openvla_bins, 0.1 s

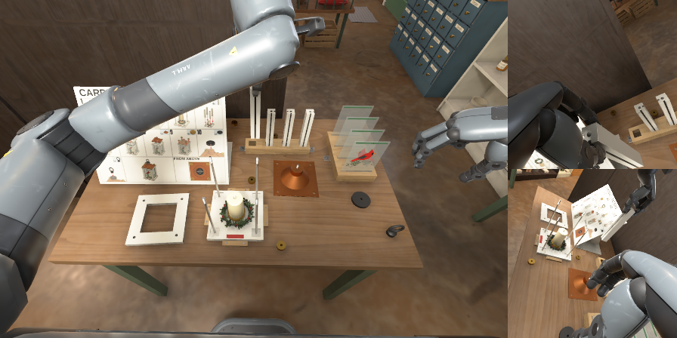R 336 -4 416, -1 61 80, -86 -41 31, 56, tips 17 10 123, 27 83 125, 6 83 125, -13 40 67. L 1 -188 525, 0 60 80, 23 78 -58, 8, tips 15 -29 123, 25 -62 124, 6 -45 64, -13 -42 57. Base. Head 1 53. Camera 1497, 0 -60 -80

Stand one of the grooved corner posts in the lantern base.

128 128 128 128 128 128 151 128 128 128 128 128 128 128 128 128 128 128 128 130 136 111 128 128 128 0 128 128 128 128 128 128 128 128 128 128 128 128 128 128 128 128 128
